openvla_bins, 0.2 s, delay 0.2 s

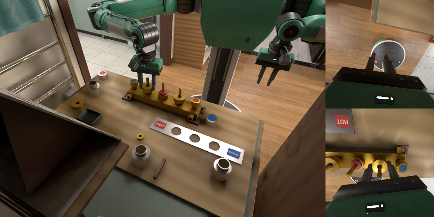R -61 -91 776, -2 73 69, -97 -18 16, 43. L 395 -107 747, -1 72 70, -90 -31 30, 26. Camera 560, 1 -72 -70

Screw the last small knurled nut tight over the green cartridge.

128 128 128 125 190 188 85 128 128 128 128 128 128 61
